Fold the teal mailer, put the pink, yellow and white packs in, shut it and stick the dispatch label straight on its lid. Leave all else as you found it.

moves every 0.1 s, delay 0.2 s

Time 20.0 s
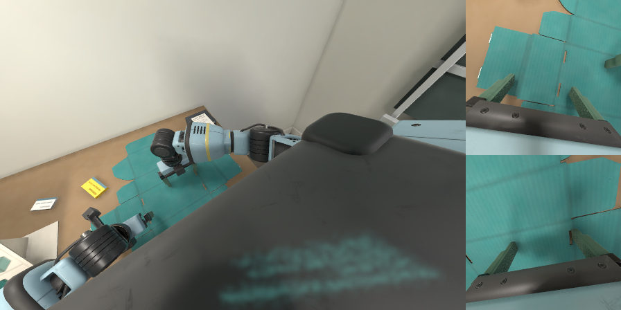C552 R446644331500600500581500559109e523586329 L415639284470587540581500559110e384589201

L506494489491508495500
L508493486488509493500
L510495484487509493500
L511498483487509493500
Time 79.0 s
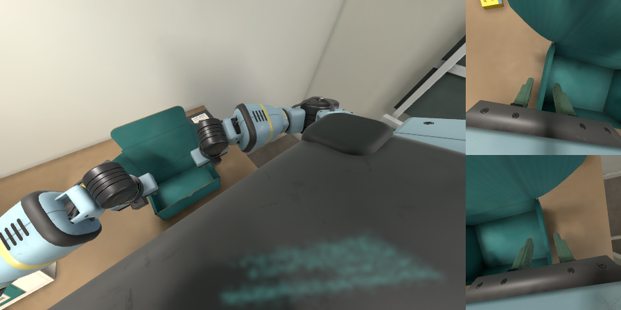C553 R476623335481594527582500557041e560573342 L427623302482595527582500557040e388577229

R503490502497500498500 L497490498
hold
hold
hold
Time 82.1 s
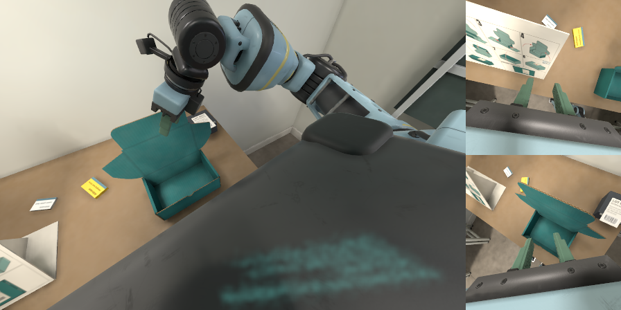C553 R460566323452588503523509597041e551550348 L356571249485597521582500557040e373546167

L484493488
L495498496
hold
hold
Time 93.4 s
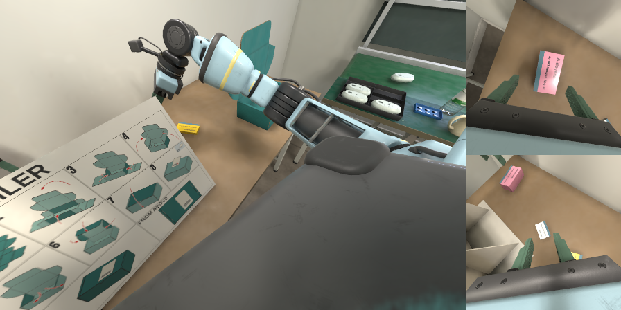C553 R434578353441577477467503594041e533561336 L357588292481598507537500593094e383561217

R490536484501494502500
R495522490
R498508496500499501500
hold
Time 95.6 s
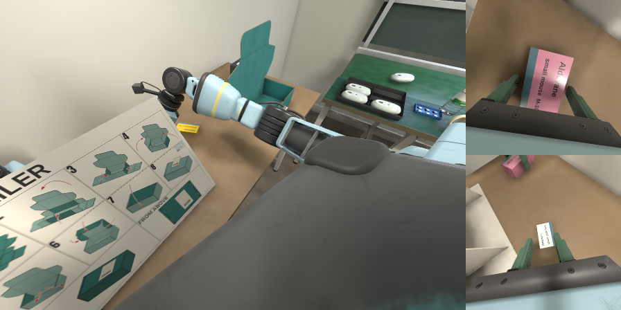C553 R427598346441574469454500589041e529571331 L355612295480598507535500594094e386570218

hold
hold
hold
hold
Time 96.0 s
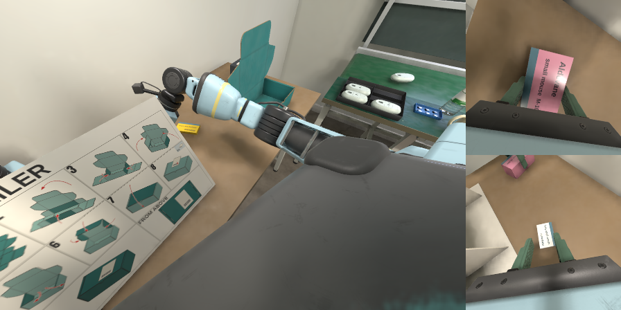C553 R427598346441574469454500589041e528571331 L355612295480598507535500594066e386570218

hold
R500500500500500500531 L500493501
L500486501
L500482500
L500483499
L500489500
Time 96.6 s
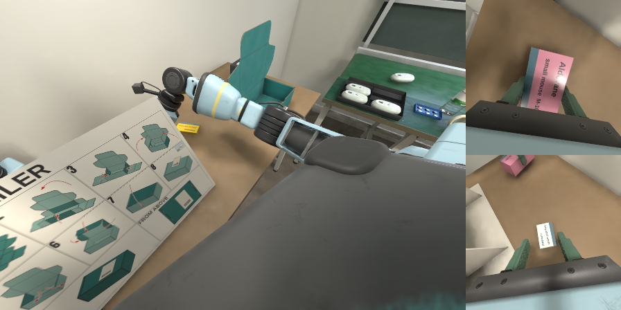C553 R427598346441574469454500589063e529571331 L355608295480598507535500594066e386569218

L500496500
hold
hold
R492512497
R485524495
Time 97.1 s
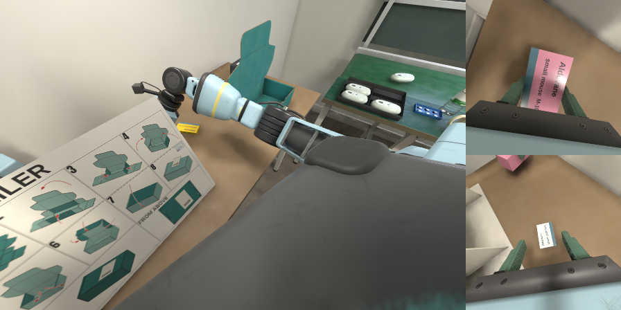C553 R427598346441574469454500589072e529571331 L355605295480598507535500594066e385567219

R484531493
R487529494
R491523495 L500499500
R494516498
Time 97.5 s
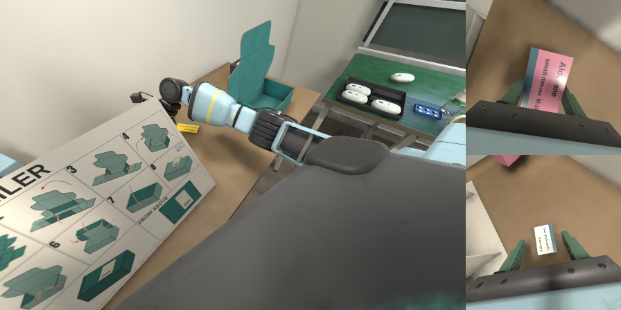C553 R422607344441574469454500589072e524574328 L355605295480598507535500594066e385567219

R497509499
hold
hold
R500503499500500499464
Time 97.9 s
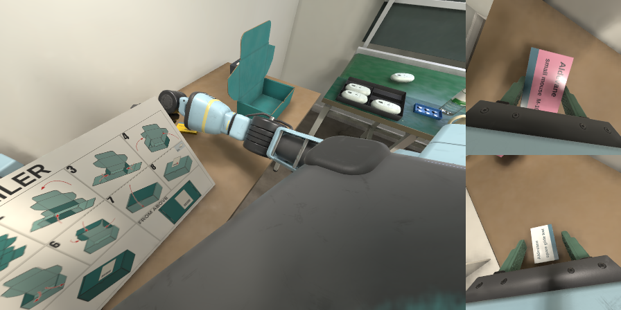C552 R419613343440574469454500589071e521575325 L354605295480598507535500594066e385567219

hold
hold
hold
hold
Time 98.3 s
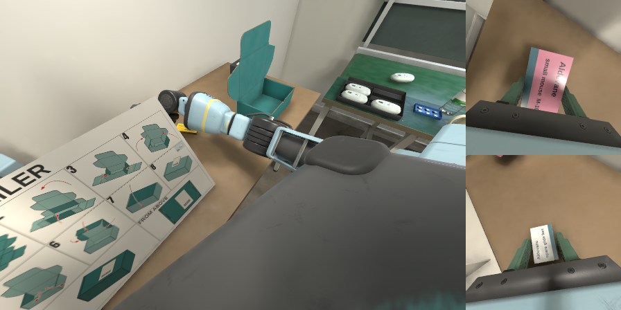C553 R419613343440574469454500589044e520575325 L354605295480598507535500594066e385567219

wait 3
R501489500 L493490492500501501500
R504475502500502499500 L487479482501502501500
R516465510500507498500 L486470471501503501500
R532468516499512497500 L489468463501503502500
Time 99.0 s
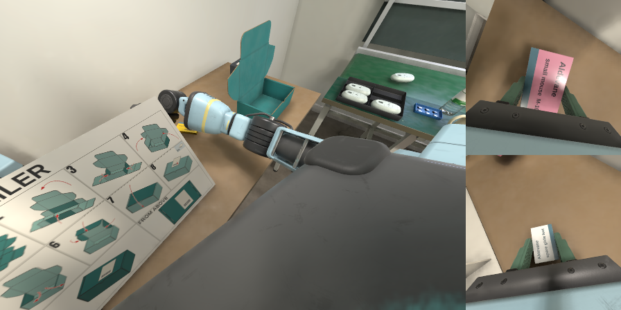C553 R419612343441575469454500589043e521575325 L354603294480598507535501594066e384566217

R545477516499515496500e548500519 L491468459501503502500
R552487511499516495500 L492469458500504501500
R554489504498516495500 L491469458500504501500e489483461
R554488499498516495500 L489469458500503502500e490477459
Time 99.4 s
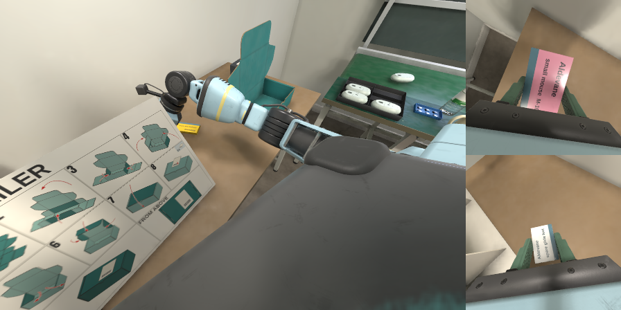C553 R431599348440577479469502595043e535574332 L348590279478597510539499592066e379563204

R553484495499515495500 L486468459501503502500e493477462
R551480493499515496500 L483468461501503501500e496481467
R549477490498515496500 L480467464501504501500
R546478487498515495500 L479466466501504502500
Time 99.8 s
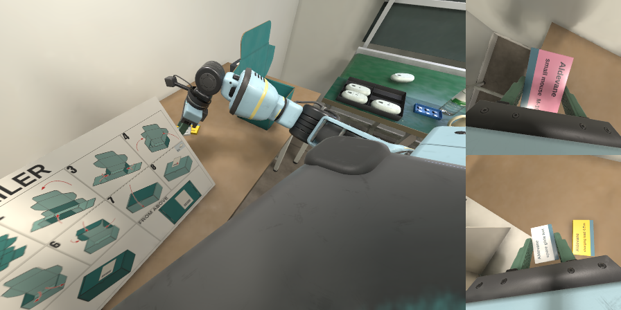C553 R455594349442581492493505600043e558574336 L343576261475596512544500590066e375555186

R537487485498514495500 L481465465501504502500
R526498485499512496500 L487467463500504502500
R513502490499507498500 L503473462501504503500
R504501497 L521481462501503502500
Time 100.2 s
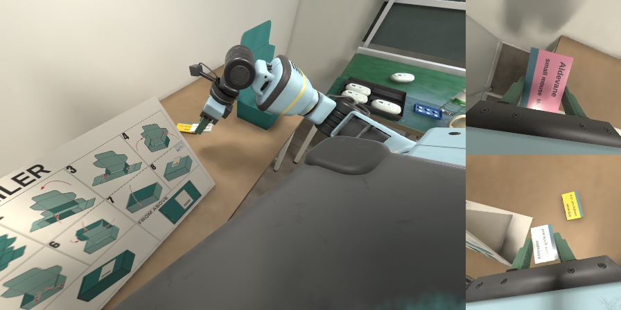C553 R474585343446584503517507598043e574570336 L335561245474595516550499587066e374548175

L534490464500503501500
L541496468500502501500
L545501472500501500500
L546503474
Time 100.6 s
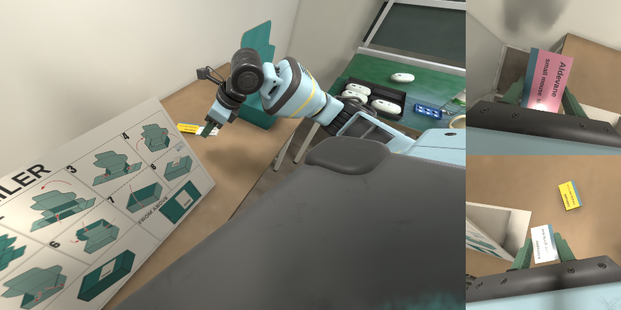C553 R478586341448585506523507597043e577570335 L342552229472594518554500584066e378543158

L542504478
L534504482
L519503490
hold
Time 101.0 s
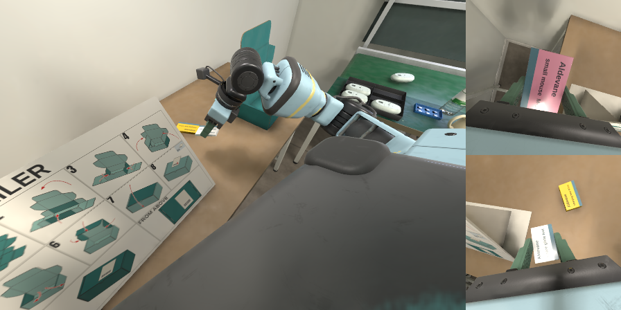C553 R478586341448585506523507597043e577570335 L361553218471594519555501583066e388533139

hold
hold
hold
hold
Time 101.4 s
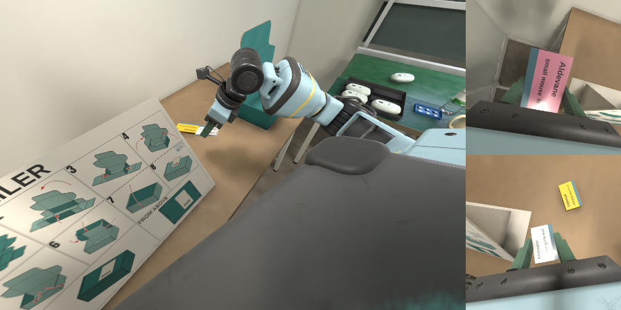C553 R478586341448585506523507597043e577570335 L366553215472594519555500583066e392530134

R500497500 L500498500
R500491500e498494499 L500491500501500500500e503487497
R500482500e497488497 L501482500e505476495
R500475501501500500500e497483496 L501475499501500501500e504472497
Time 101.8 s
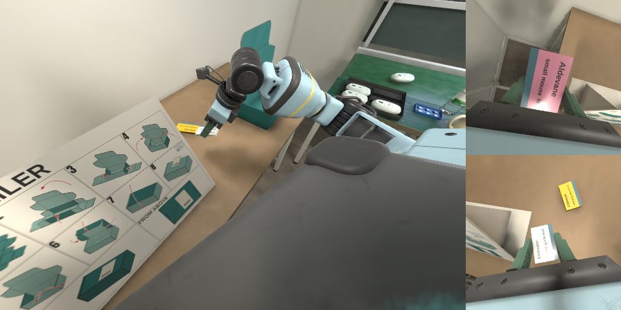C553 R478585341448585506523507597043e577570335 L366553215472594519555500583066e392530134

R501472500501500500500e496480497 L500471500e501475499
R500476500e498480496 L500476500e500477499
R500477500e499479495 L501478500e500479500
R500477500e500478495 L500477500e500479499
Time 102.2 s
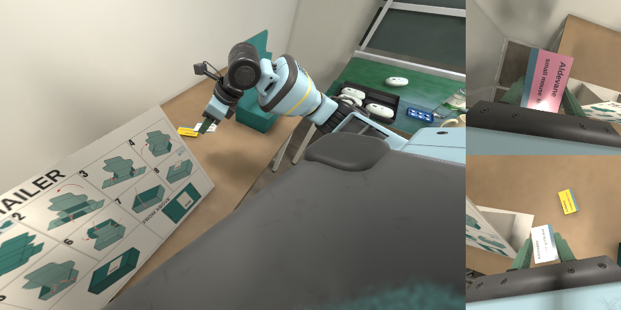C553 R476583343448585507523506597043e574572337 L364551218470593520555500583066e391528135

R501478500e500478494 L500478499e499482500
R501482500e501479493 L500480500e498484501
R500483500e501480492 L500481501e497488502
R500489500e501482490 L500488501e497491503
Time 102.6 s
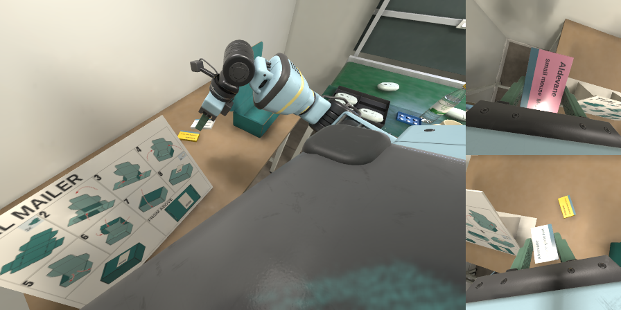C553 R473584347448585507523506597043e570573339 L361553221471594520555499583066e388530140

R500498500499500499500e501490491 L499496501499500500500e498496503
R500504499 L499502501
hold
L500498499500500500500
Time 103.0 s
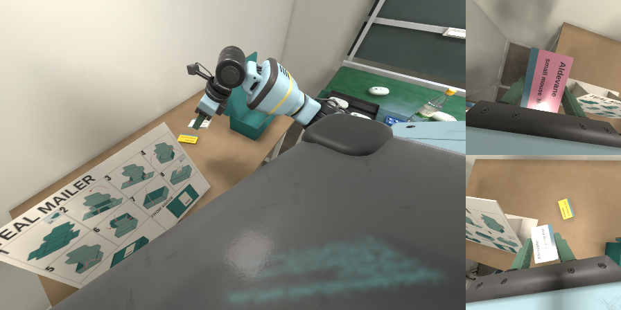C552 R469590353448585506523506597043e567576340 L357557227471594520555500583066e383536146

hold
hold
hold
B500498500
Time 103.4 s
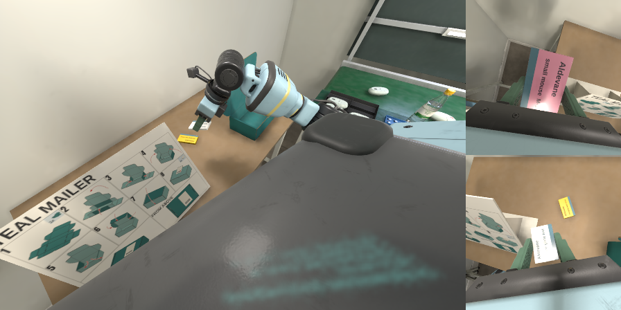C553 R469591353449586506523507597043e567577340 L357559227471594519555500583066e382536147

B501495500
L501498501 B501493500
B501490500
B501488500
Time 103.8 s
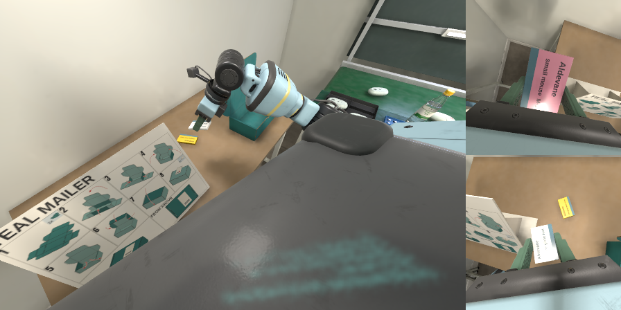C552 R469591353449586506523507597043e567577340 L357558227471594519555500583066e382536146

B501486500
B501485500
B502482499
B502480499
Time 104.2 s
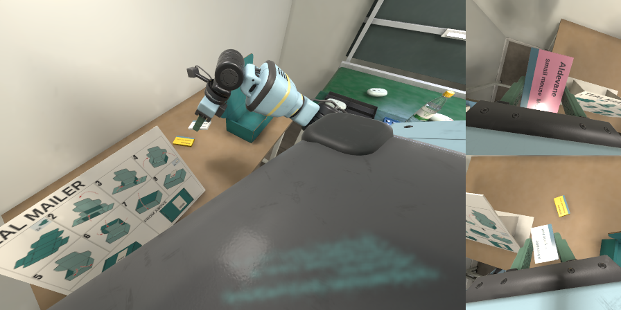C552 R469591353449586506523507597043e566577340 L357558228471594519555500583066e381537147

B502478500
L501499500 B503476500
B503474500
B503473500
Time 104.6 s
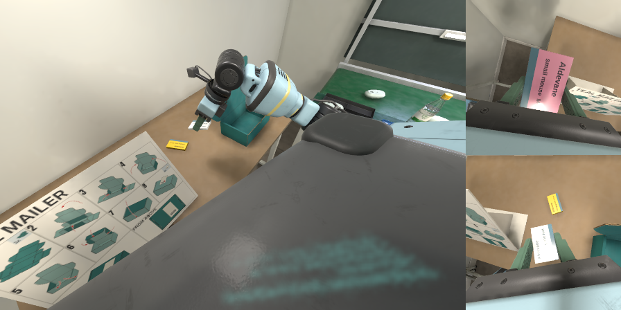C553 R469591353449586506523507597043e566577339 L357558228471594519555500583066e381537146

B503471499
B503469499
B503468500
B503467500
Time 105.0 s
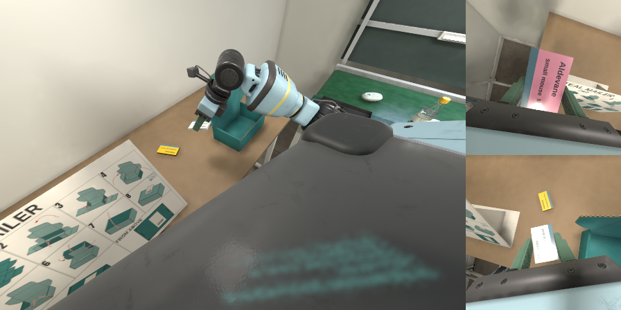C552 R469591353449586506523507597043e565577339 L357558227471594519555500583066e381537146

B503466499
B504464499
B504463500
B504462500
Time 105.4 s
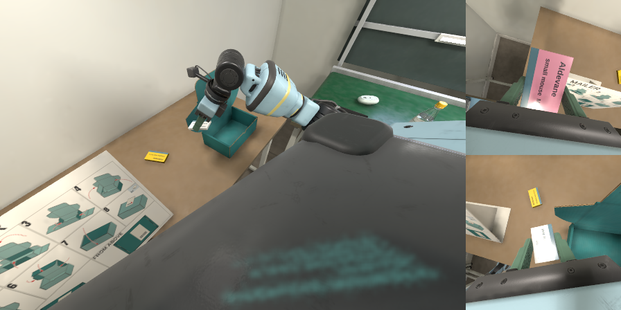C552 R469591353449586506523507597043e565577339 L357558227471594519555500583066e381537146

B504462499
B504461499
B504460499
B504460500
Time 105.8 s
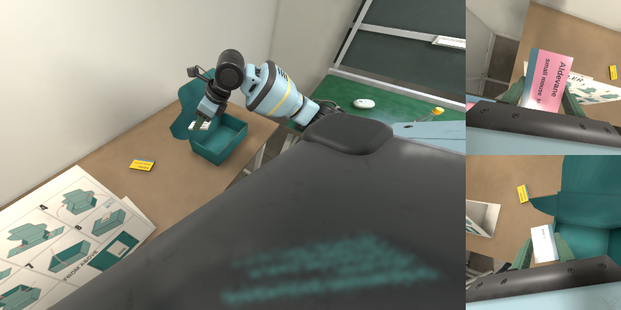C553 R469591353449586506523507597043e565577339 L357558227471594519555500583066e381537145

B504460500
B504460499
R500500500 B504460499
B504460500
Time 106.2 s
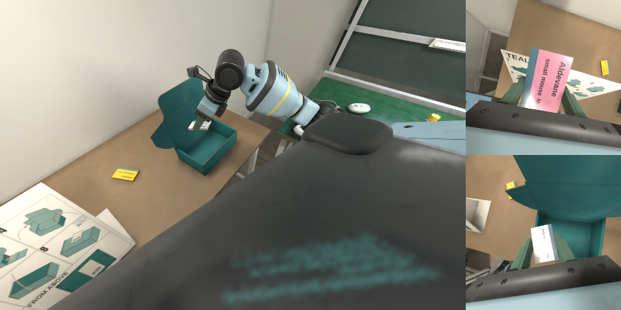C553 R469591353449586506523507597043e565577339 L357558227471594519555500583066e380537145

B504460500
B504460499
B504461499
B504462499
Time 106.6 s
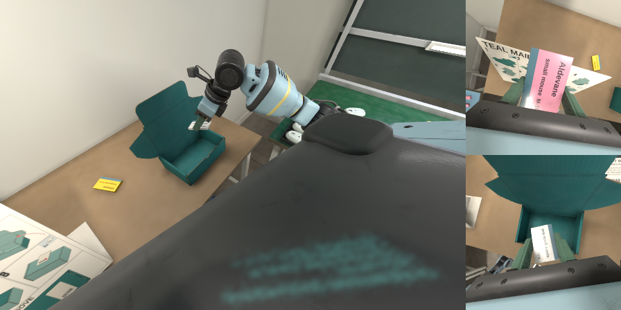C553 R469591353449586506523507597043e565577339 L357558227471594519555500583066e381537145

B503463500
B503464500
B504465500
B504466499
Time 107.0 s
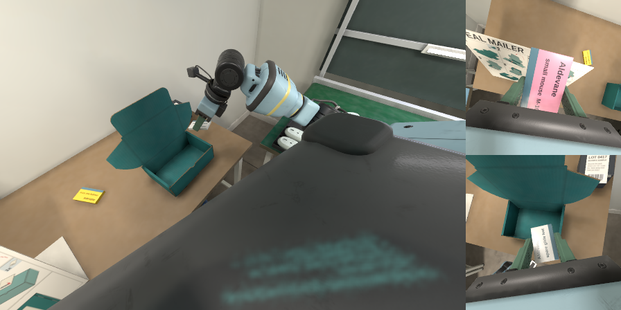C553 R469591353449586506523507597043e565577339 L357558227471594519555500583066e381537145

B503467499
B503468499
B503470500
B503472500
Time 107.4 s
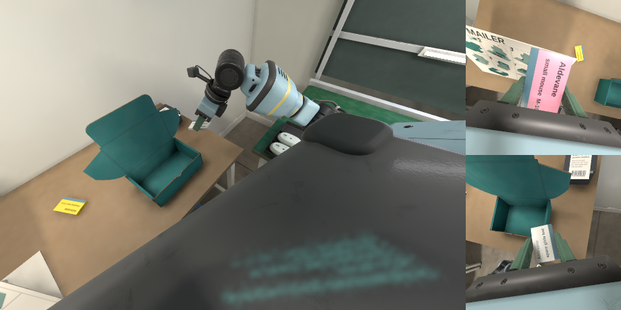C553 R469591353449586506523507597043e565577339 L357558227471594519555500583066e381537145

B503473500
B503475499
B502477499
B502479500
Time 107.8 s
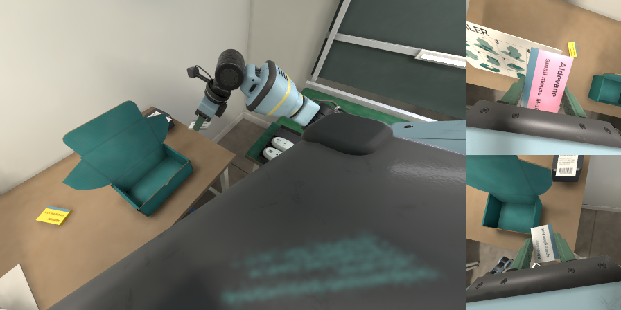C553 R469591353449586506523507597043e567577340 L357558227471594519555500583066e382537147

B502481500
B502483500
B501485500
B501487500
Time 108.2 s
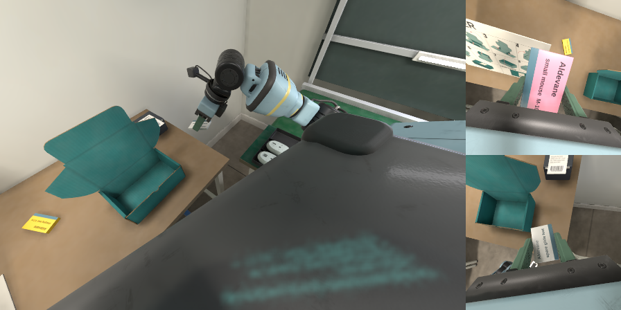C553 R469591353449586506523507597043e566577339 L357558227471594519555500583066e381537146

B501489500
B501492500
B501494500
hold
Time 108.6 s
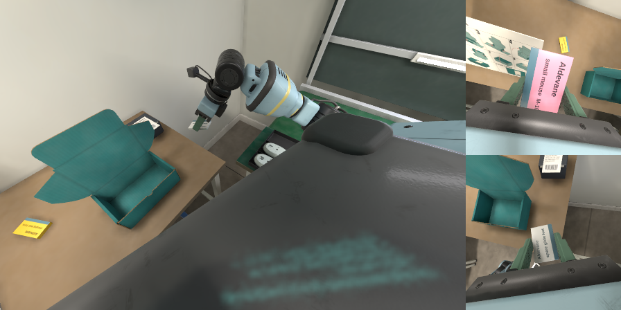C553 R469591353449586506523507597043e566577340 L357558227471594519555500583066e382537146

hold
hold
L508509508501500498500
L519520518502500496500
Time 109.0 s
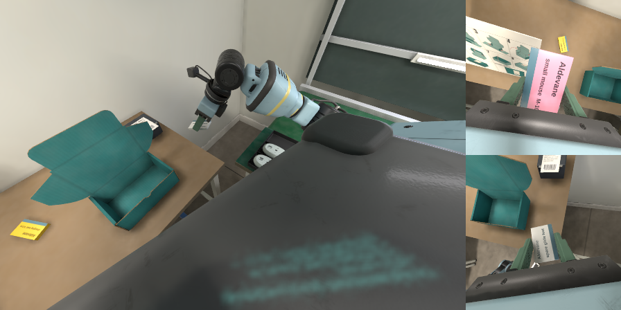C553 R469591353449586506523507597043e567577340 L357558227471594519555500583066e382537147

L526528525503501494500
L529531528504501493500
L531533529505501493500
L531534529505501493500
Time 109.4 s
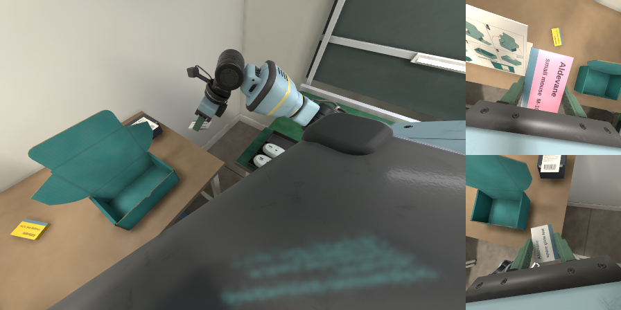C553 R469591353449586506523507597043e567577340 L365567235478595522556494583066e380543151

L531533529504501492500
L531533530504501492500
L530532532504501494500
L530530533503501495500
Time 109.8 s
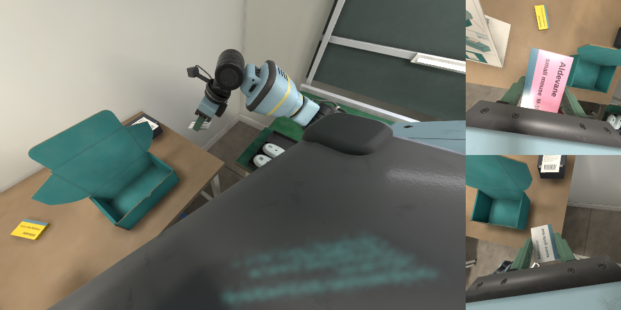C553 R469591353449586506523507597043e567577340 L379582248489595529555482581066e377556160

L529526536501501497500
L526523539499500499500
L524520542497500501500
L523517543496500502500e505514558
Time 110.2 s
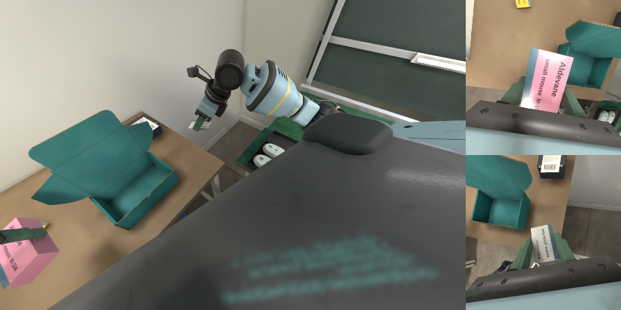C552 R469591353449586506523507597043e567577340 L391595264495595531555476580066e377572175

L522515544495500503500e504502557
L521514545495500504500e504494556
L521514545495501504500e509494555
L521514544495501504500e512491553
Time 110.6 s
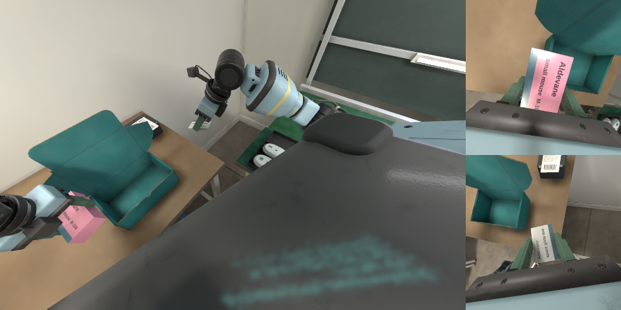C553 R469591353449586506523507597043e567577340 L401603283492597524555484582066e379579200

L521514544495500504500e517491552
L520514543495500504500e522496550
L518512538496500503500e524498542
L514510531497500502500e521498532
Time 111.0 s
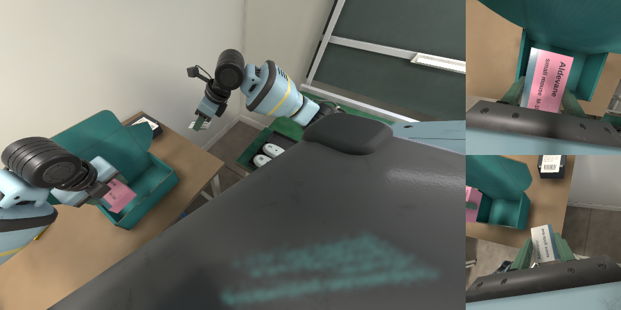C553 R469591353449586506523507597043e567577340 L410610302486598516556495583066e384576224

L508505517499500501500
hold
hold
hold
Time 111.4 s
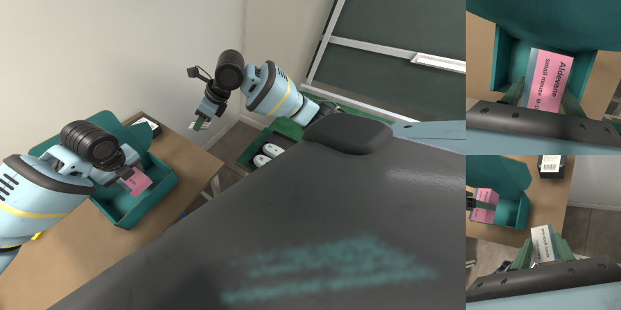C553 R469591353449586506523507597043e566577340 L415614313483598512556500583066e393575238

hold
hold
L497511501
L494523502499499500500
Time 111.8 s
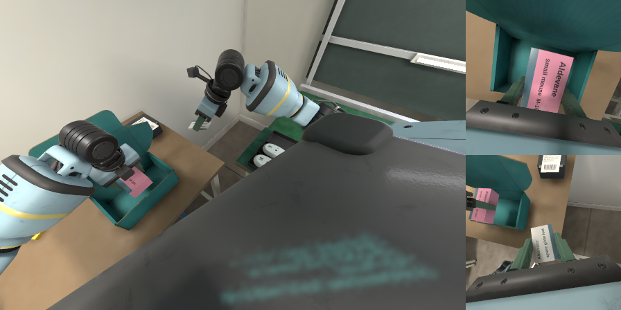C553 R469591353449586506523507597043e567577340 L415613313483598512556500583066e393575238

L493531502
L494532503
L494533503
L495532504
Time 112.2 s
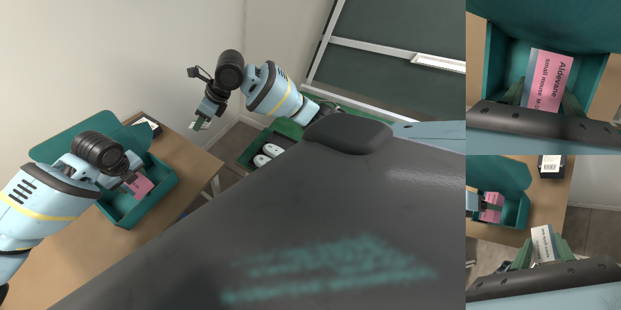C553 R469591353449586506523507597043e567577340 L413624314483598511556500583066e394578237

L495528503
L496524503
L497517502
L498510501e500501500
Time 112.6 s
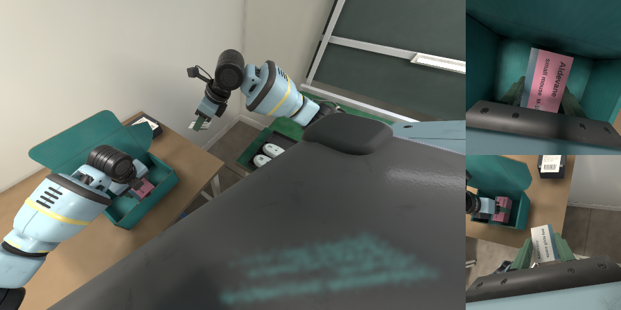C553 R469591353449586506523507597043e567577340 L410637315483598511556501583066e396583236

L499504501e499498501
hold
hold
hold
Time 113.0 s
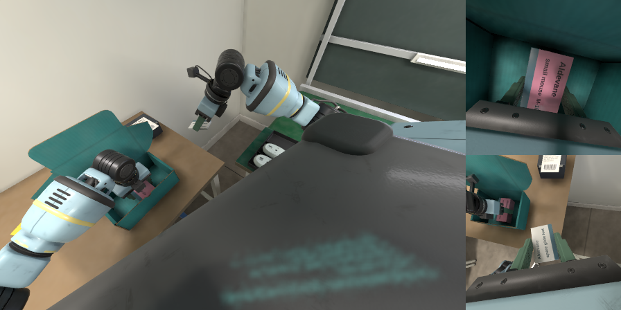C553 R469591353449586506523507597043e567577340 L410641316483598511556500583066e397584236

hold
hold
L500500500500500500513
hold
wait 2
